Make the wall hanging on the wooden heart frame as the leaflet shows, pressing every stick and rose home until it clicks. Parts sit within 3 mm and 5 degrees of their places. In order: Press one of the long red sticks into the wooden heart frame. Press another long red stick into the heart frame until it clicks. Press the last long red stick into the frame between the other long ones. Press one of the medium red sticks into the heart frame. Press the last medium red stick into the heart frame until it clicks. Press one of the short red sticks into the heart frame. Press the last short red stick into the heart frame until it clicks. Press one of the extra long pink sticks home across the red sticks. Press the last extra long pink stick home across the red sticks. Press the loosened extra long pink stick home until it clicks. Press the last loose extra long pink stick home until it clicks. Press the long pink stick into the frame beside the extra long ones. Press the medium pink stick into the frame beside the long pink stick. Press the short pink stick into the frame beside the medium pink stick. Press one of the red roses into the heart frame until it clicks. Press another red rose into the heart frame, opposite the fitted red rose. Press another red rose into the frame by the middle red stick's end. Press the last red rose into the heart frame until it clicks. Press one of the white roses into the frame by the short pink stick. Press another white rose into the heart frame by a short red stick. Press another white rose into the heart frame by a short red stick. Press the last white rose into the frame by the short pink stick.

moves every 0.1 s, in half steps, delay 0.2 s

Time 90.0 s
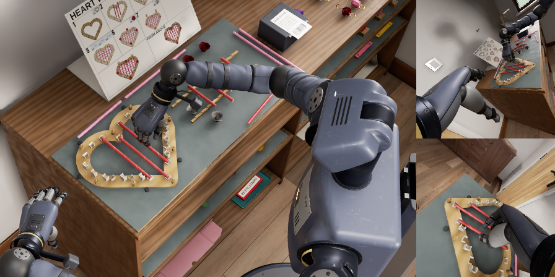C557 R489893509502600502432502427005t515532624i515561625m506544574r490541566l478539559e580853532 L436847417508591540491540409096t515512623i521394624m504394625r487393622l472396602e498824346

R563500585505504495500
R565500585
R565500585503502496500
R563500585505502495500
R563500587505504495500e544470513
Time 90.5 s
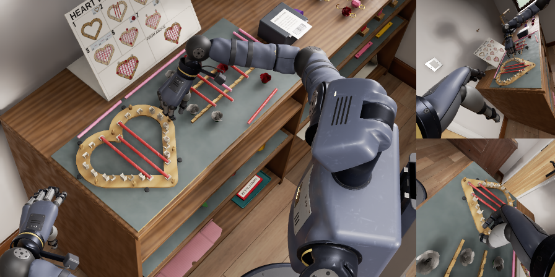C557 R507893532505600505430507428005t515532624i515561625m506544574r490541566l478539560e597843540 L436847417508591540491540409096t515512623i521394624m504394625r487393622l472396602e498824346

R563500585505504495500
R564502583
R560502580503502496500
R554504571503502496500
R539504551
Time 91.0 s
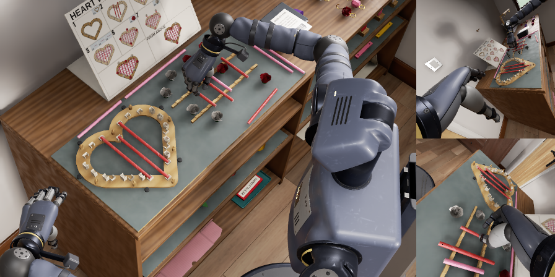C557 R524893554508599508429511431005t515532624i515561625m506544574r490541566l478539560e607837542 L436847417508591540491540409096t515512623i521394624m504394625r487393622l472396602e498824346

R524506530
R510508512502500498500
R502510500
hold
R498502500
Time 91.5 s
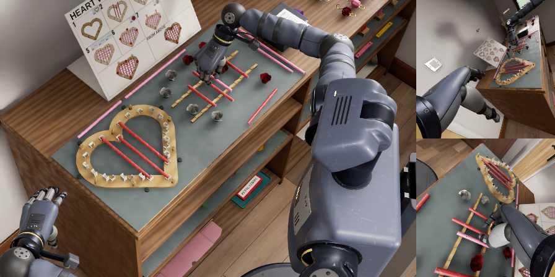C557 R530895562509599509429513431005t515532624i515561625m506544574r490541566l478539560e609836542 L436847417508591540491540409096t515512623i521394624m504394625r487393622l472396602e498824346

hold
R500500500
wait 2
R500514500
R500528500
R500530500500498500500
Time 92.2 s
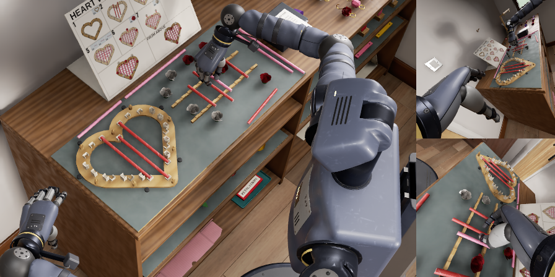C557 R529895562509599509429513431005t515532624i515561625m506544574r490541566l478539560e609836541 L436847417508591540491540409096t515512623i521394624m504394625r487393622l472396602e498824346

R500524498
R500514498
hold
hold
Rt500503500i500496500
